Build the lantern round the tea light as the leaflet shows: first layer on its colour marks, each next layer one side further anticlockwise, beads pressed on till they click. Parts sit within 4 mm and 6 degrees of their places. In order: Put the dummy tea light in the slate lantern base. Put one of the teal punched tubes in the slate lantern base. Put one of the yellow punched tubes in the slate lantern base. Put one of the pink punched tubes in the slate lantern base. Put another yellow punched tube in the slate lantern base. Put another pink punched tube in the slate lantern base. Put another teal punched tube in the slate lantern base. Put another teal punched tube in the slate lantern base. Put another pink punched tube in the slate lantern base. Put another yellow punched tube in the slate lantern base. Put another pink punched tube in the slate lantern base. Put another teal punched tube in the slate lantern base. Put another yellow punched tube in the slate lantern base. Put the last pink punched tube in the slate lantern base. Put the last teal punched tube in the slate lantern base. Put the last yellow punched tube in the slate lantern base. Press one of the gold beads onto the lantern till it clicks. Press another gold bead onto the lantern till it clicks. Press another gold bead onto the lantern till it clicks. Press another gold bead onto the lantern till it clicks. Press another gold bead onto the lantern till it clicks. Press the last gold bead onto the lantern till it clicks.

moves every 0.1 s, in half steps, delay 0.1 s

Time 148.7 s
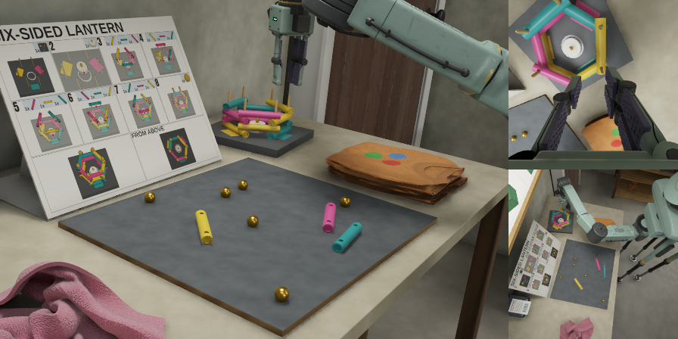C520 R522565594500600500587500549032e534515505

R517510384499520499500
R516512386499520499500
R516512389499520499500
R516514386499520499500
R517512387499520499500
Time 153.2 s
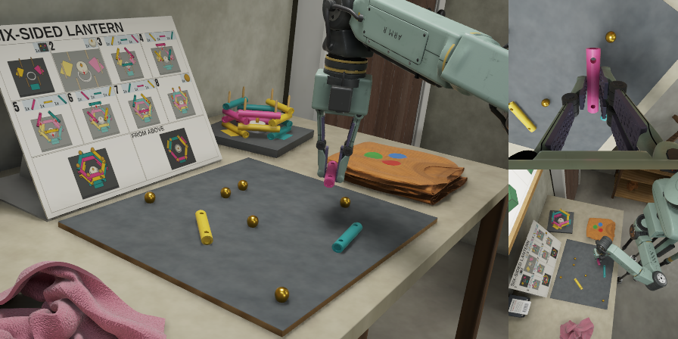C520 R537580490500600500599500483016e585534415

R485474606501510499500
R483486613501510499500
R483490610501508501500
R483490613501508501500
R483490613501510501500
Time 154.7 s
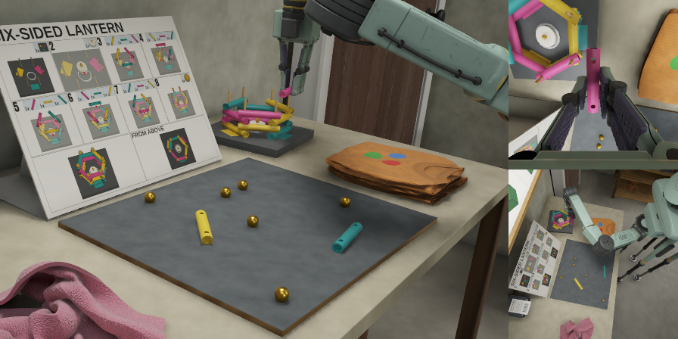C520 R524566579501600499591499458016e534516488

R487518565
R493524534
R496518510
R497506500
hold
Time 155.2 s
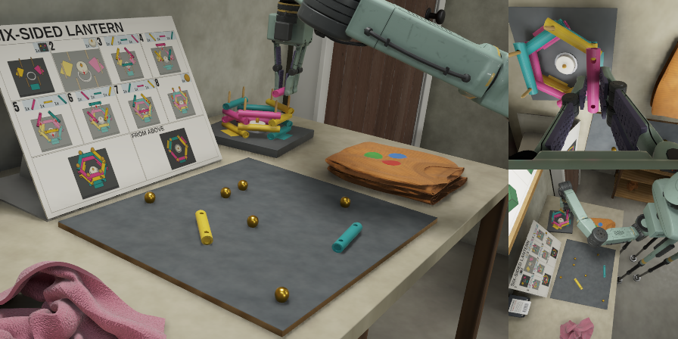C520 R522570591500600500590500455016e533518502

hold
R497504500500502500500
R497510500
R500516500
R500518500
R500522500
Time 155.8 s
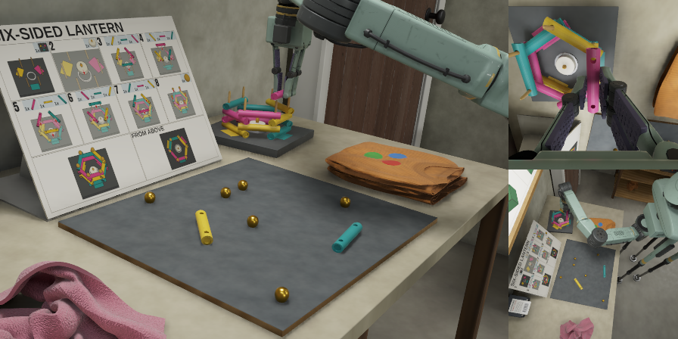C520 R521571591500600500589500455016e532519502

R500526500
R500526500
R500522500
R500512500
hold
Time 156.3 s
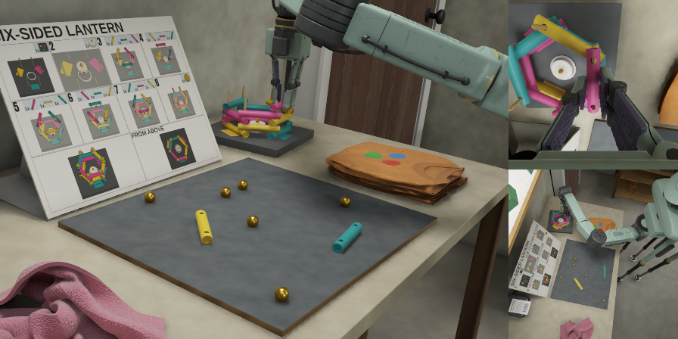C520 R521578591500600500589500455016e531522502

hold
R500500500500500500510
R500500500500500500509
hold
hold
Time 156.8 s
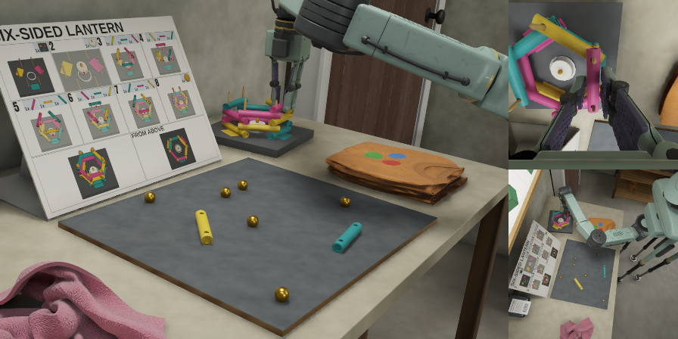C520 R521578591500600500589500455020e531522502

hold
hold
R500492500
R500478500
R500460497500500500507
R502446490
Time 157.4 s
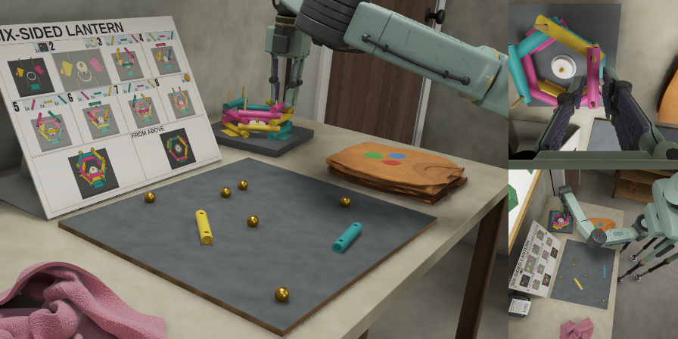C520 R521575591500600500589500455025e532521502

R505446465
R510460432
R514480407
R518498394
R520508390
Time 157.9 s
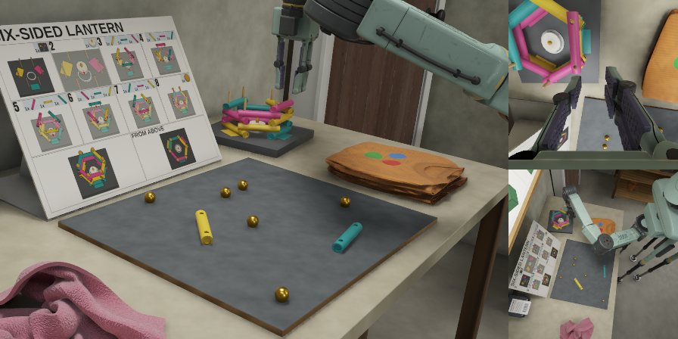C520 R524565576499600500589501455032e534516489

R520510387
R520512387
R518512389
R520512387
R520510387
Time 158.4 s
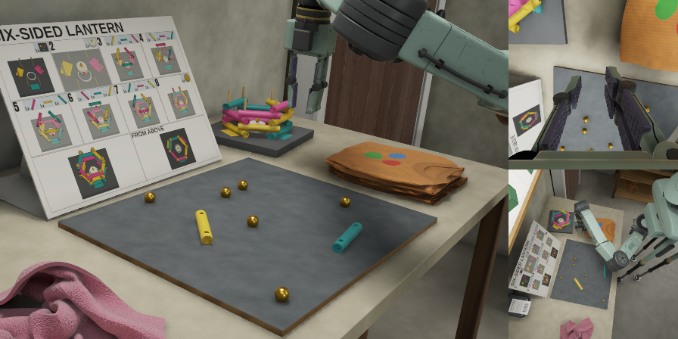C520 R529568546499600501589501455032e542518460

R518512389
R518512389
R520512387
R518510389
R518510389e602502422
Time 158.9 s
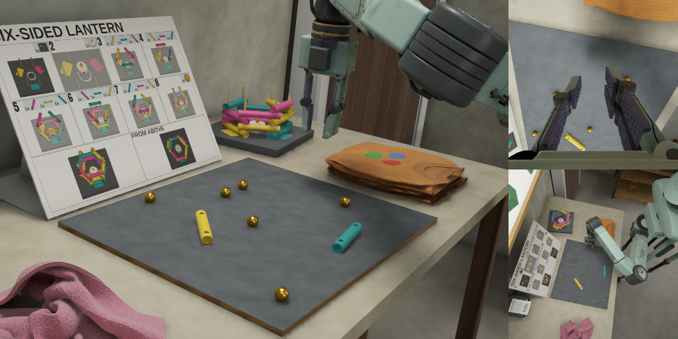C520 R534570519499600501589501455032e559525433

R520512387e614498428
R520510390e609512438
R520510390e616504448
R518514392e616506456
R518522392e607526465
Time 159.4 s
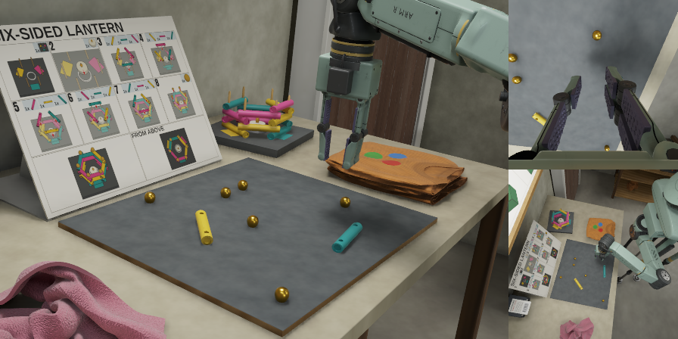C520 R540573487500600500589500455032e588527415

R515536406e587544473
R513556424
R508562451
R503550480
R500532497
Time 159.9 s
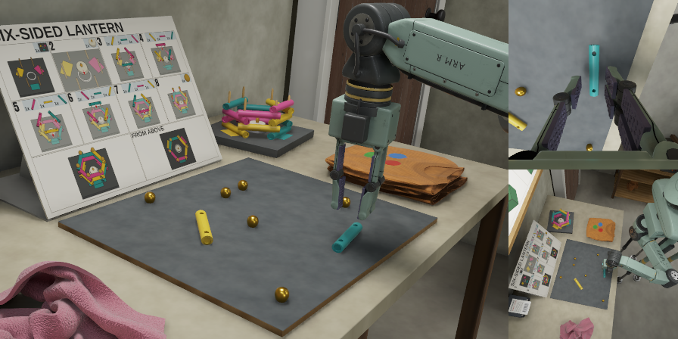C520 R543586467500600501589500455032e610538408

R500514500499498501500
hold
hold
hold
R499516499
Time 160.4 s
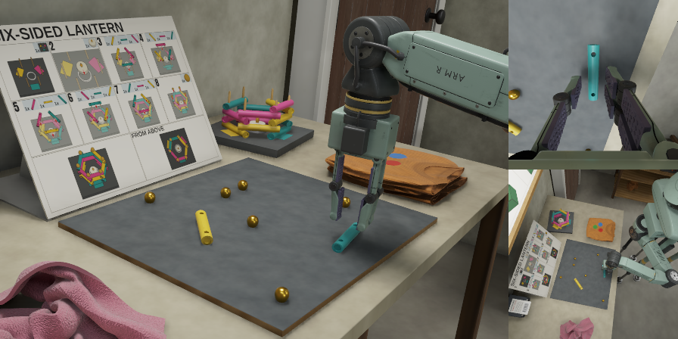C520 R543588467500600500589500455032e611540408

R499532499500500500491
R499538499
R500530500
R500518500
R500506500
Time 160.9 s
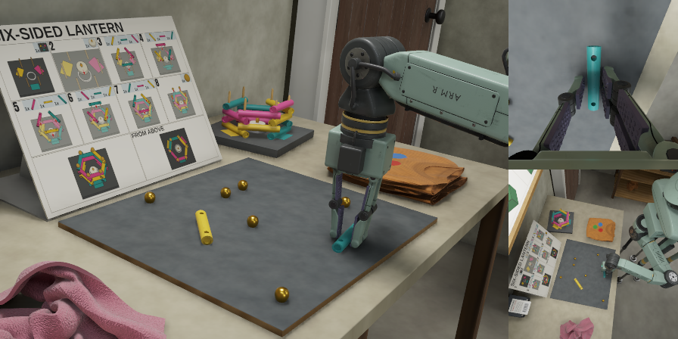C520 R543595467500600500589500455023e611543408

hold
R501498501500500500490
hold
R500500500
hold
hold
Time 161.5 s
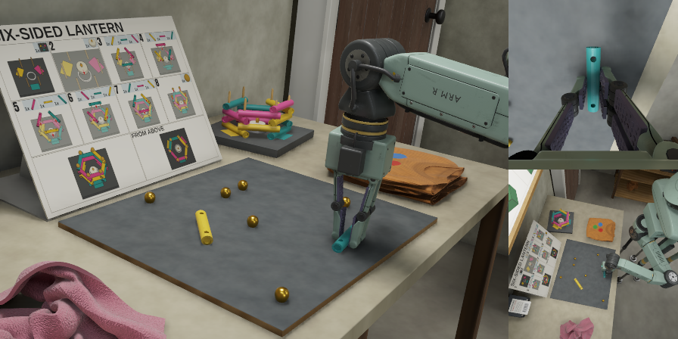C520 R543596467500600500589500455017e611544408

hold
R500500500500500500495
hold
hold
R500486500
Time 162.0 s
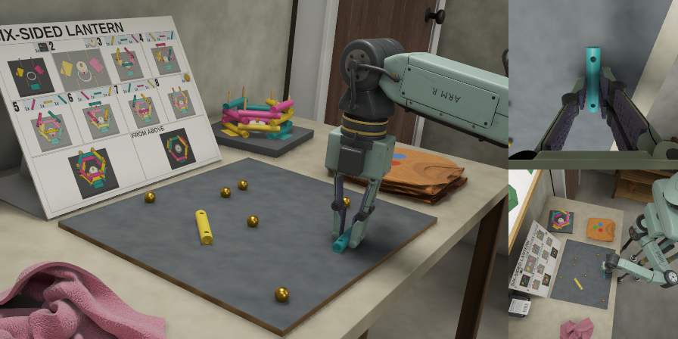C520 R543596467500600500589500455016e611544408

R500468500
R497440508500498500500
R492420521500494500500
R482418548500488497500
R471432571500484497500
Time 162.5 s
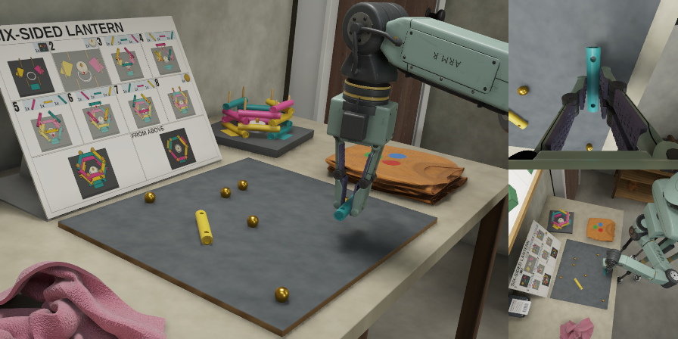C520 R542584469499600500590501457016e609537409

R465456591500478500500
R463476601501476501500
R462486605501474501500
R461492604501474501500
R459492605501474501500
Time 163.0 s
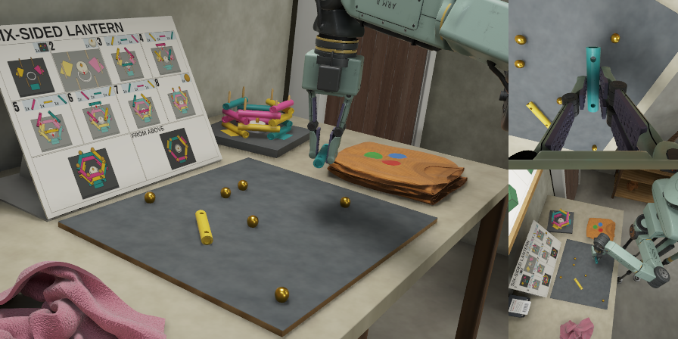C520 R533573495500600499598500478016e584522418

R459490605501474501500e403480570
R461492604503474500500e405496574
R461492604503474500500e413494580
R461492604501476501500e423488584
R460492606501476501500e421508588
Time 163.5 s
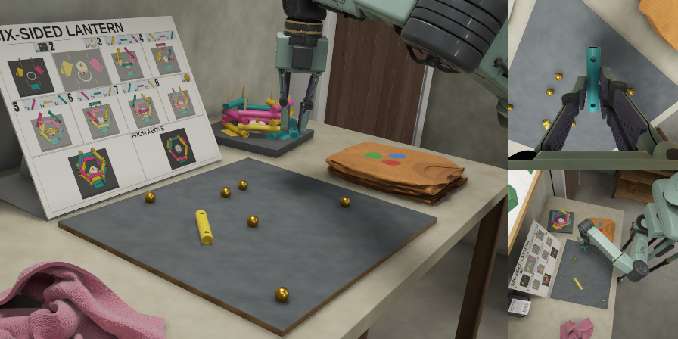C520 R522570522501600500600499501016e559516437

R460492606501474501500e425510596
R461494604501474501500e441498595
R461492601500474503500e454488596
R461492604501474501500
R459492605501474501500
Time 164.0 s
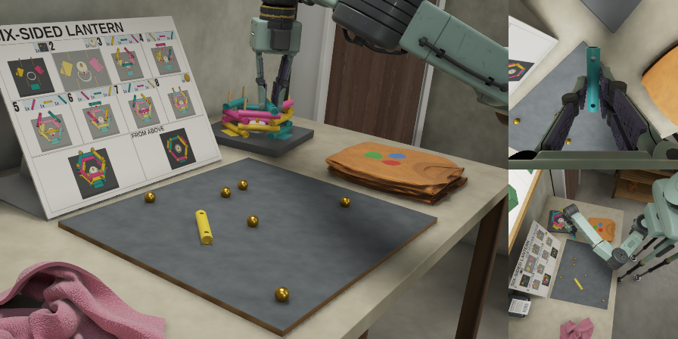C520 R512568551500600500597500525016e541515463

R459492605500474500500
R459492605500474503500
R459494602500476503500
R461500595501476501500
R465510585501478501500
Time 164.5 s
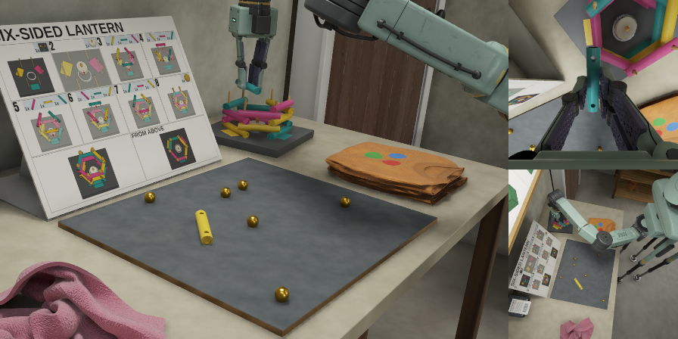C520 R501565579501600499588499547016e534514493

R476520559501486501500
R485524531500492503500
R493518510
hold
hold
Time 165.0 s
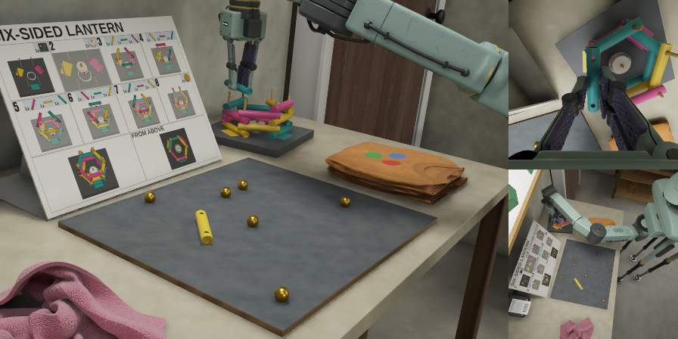C520 R497569590500600500583500555016e533518508

R499500499
hold
R499506499
R499510499
R500516500
R501520499
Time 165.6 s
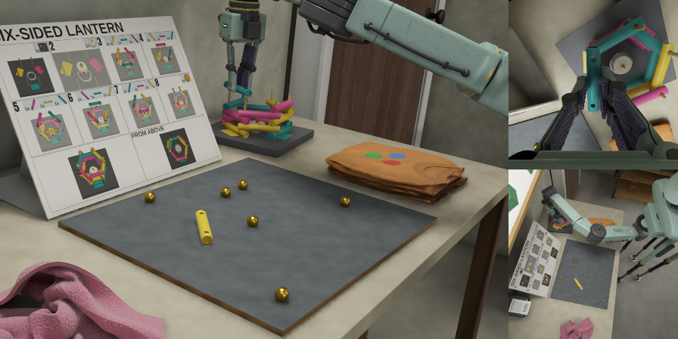C520 R497570589500600500583500555016e533518507

R501524499
R500526500
R499526501
R500522500
hold
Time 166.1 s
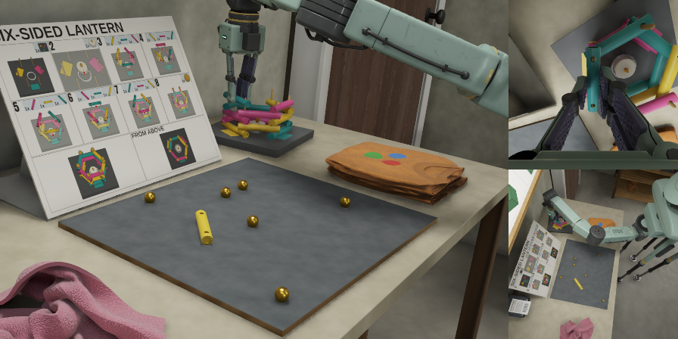C520 R497577590500600500584500555016e532521507

hold
R500502500
hold
R500502500501500499510
R500502500501500499509
R500502500500500500500
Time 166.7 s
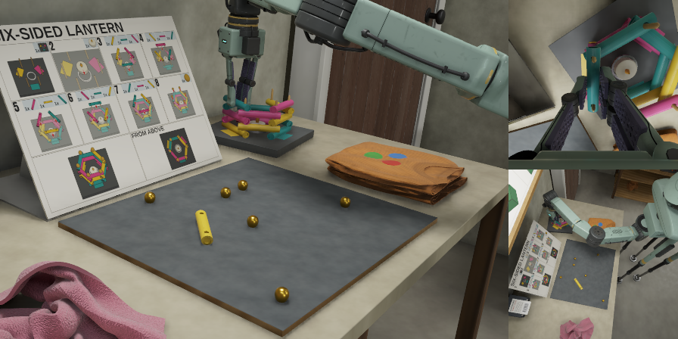C520 R497578589500600500583500555019e532521506

hold
R500496500
R499484499
R499468499500500500507
R500452494
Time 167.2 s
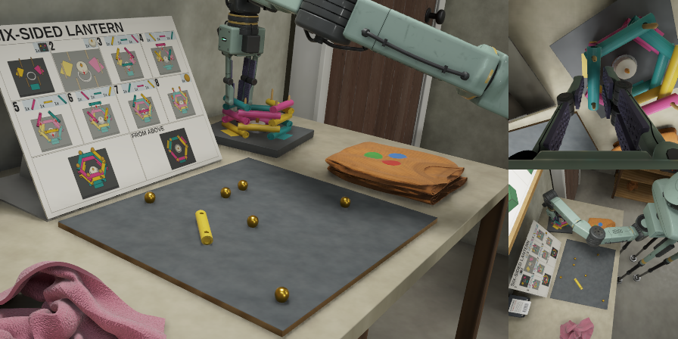C520 R497576589500600500583500555025e532521506

R500444483500502500500
R498454452500504500500
R498470419500506500500
R497488398500510500500
R497502390500510500500
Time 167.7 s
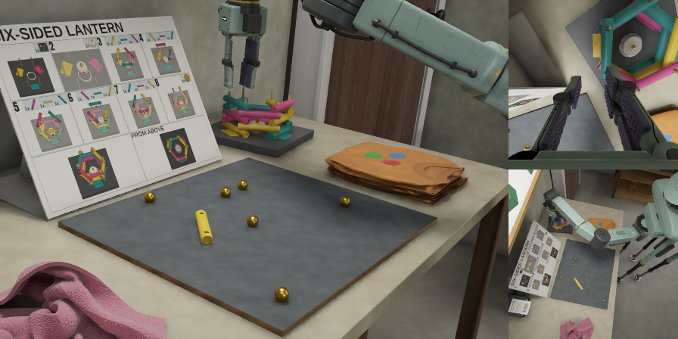C520 R496565577500600500585500552032e534515498

R497510387499510499500
R497510387499510499500
R496510388499510499500
R494510390500510497500
R493512388500510497500
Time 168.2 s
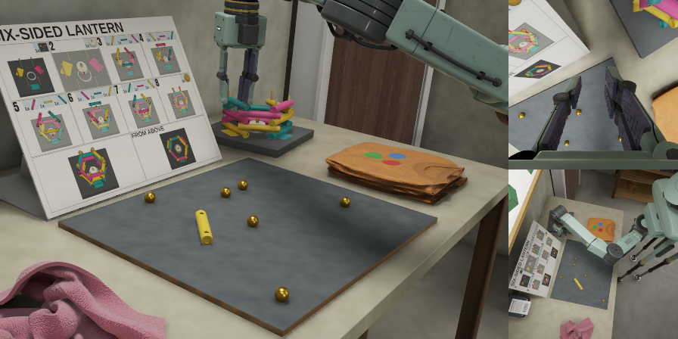C520 R496567547499600500590500544032e538515471

R492512389499510499500
R493510391499510501500
R493510391500510500500
R492512387499510499500
R490512388499510499500
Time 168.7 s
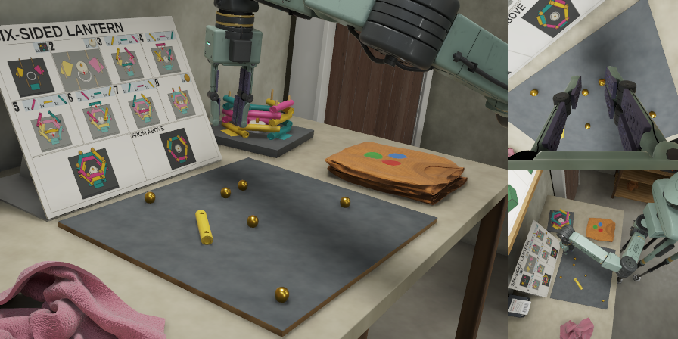C520 R494570517500600501594500535032e548518448

R490510394500510500500
R490510391500510500500
R490510388499512499500
R490512391497510500500
R490518391499510501500
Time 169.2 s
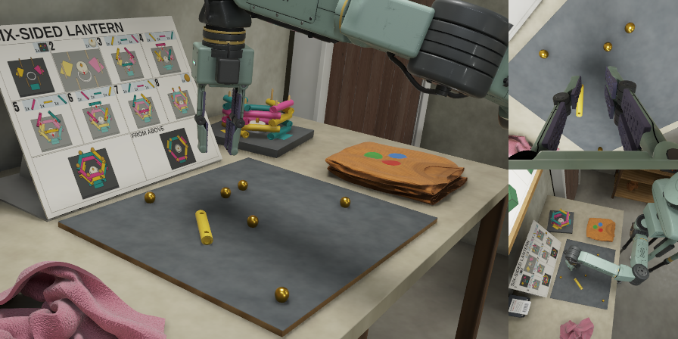C520 R491573488500600500597500525032e560523433

R490528396500510500500
R491546418500508500500
R494562442
R498558469497502500500
R499540487
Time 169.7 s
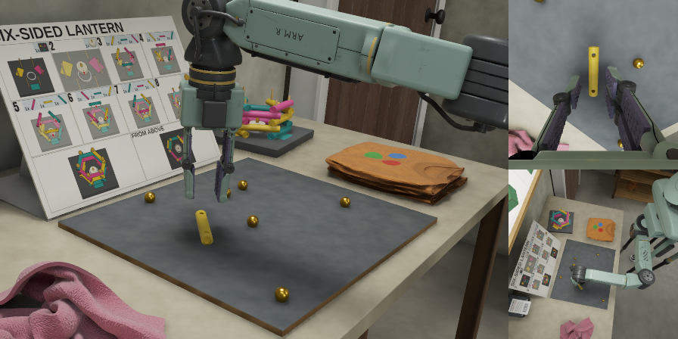C520 R489585466500600500598500519032e569530424

R500520500
R500506500500500500500
hold
hold
R501516501
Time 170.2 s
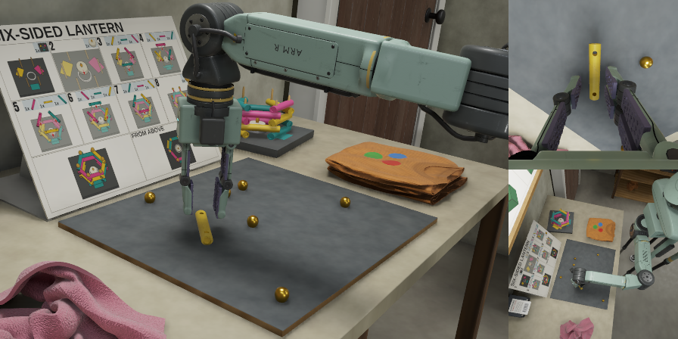C520 R489588465500600500598500519032e569532423

R503532503500500500491
R503538503
R501530501
R500516500
hold
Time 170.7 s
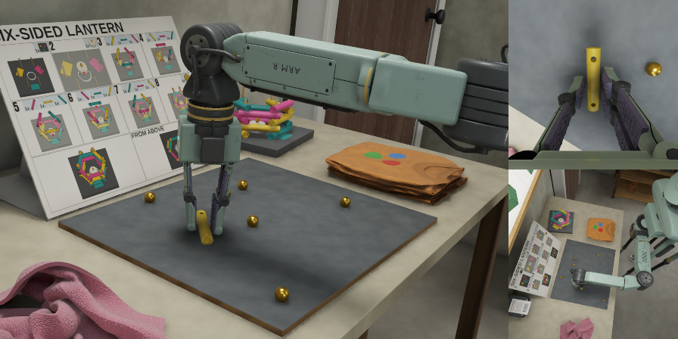C520 R490595466500600500598500519023e569535423

R500500500
R500500500500500500490
hold
hold
hold
hold
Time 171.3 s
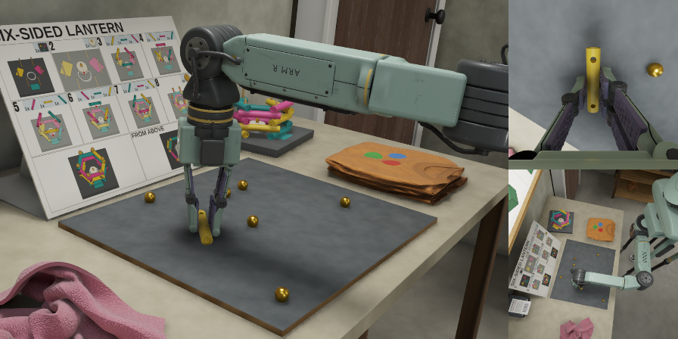C520 R490596466500600500598500519017e569536423

hold
R500500500500500500495
hold
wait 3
R500484500
R500466500
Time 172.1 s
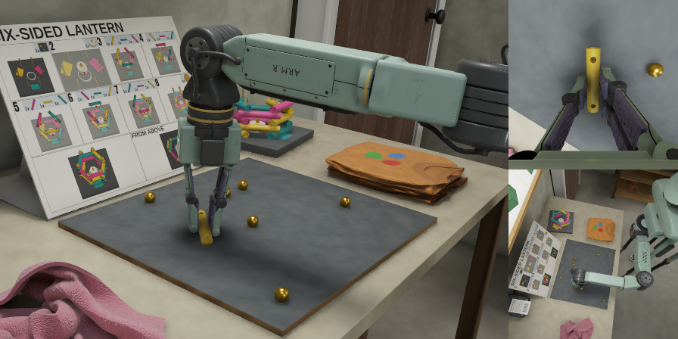C520 R490596466500600500598500519016e569536423

R501436510500496500500
R502416526500492500500
R507418554500486500500
R511434578500478500500
R512460599500472500500
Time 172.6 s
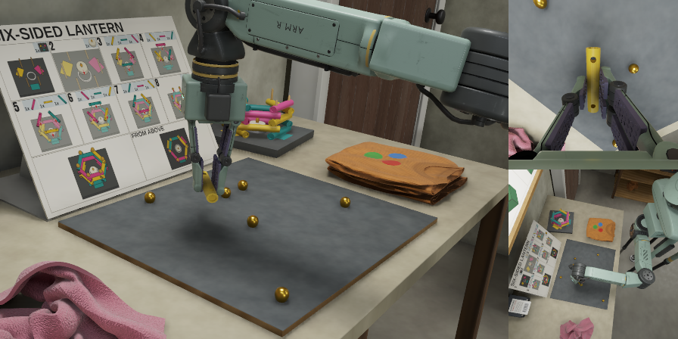C520 R490579471500600500597500525016e568527426

R514478608500470500500
R514490611501470499500
R514492611501468499500
R513492615500466500500
R515492615500468500500
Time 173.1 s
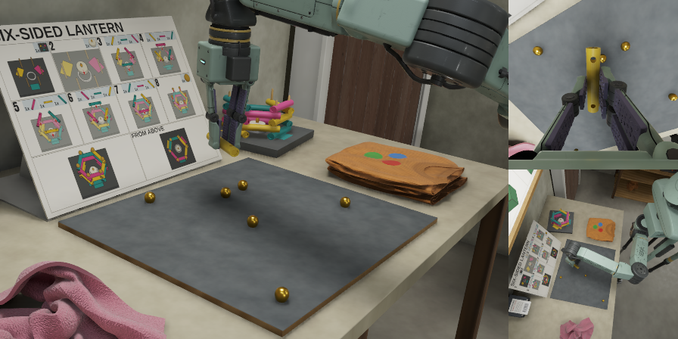C520 R494573500500600500587500550016e558520437

R514492614501468501500
R514492611503468500500e455498562
R514492614503468500500e449512568
R513492612500468500500e454506574
R514492611500468500500
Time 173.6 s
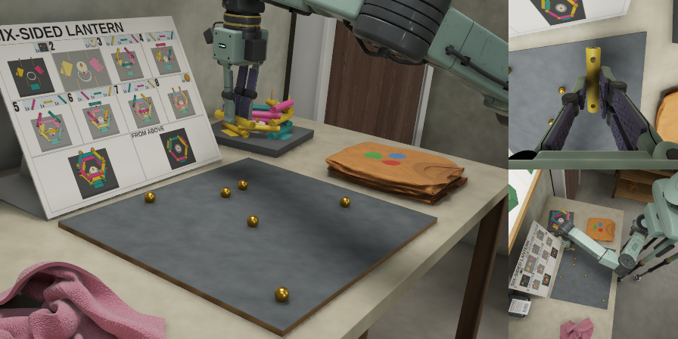C520 R498571530500600500568500573016e545517454

R517492614500468500500
R515492612501468501500
R514492614501468501500e468512591
R513492615501466501500e471518594
R513494612500468500500e480506599
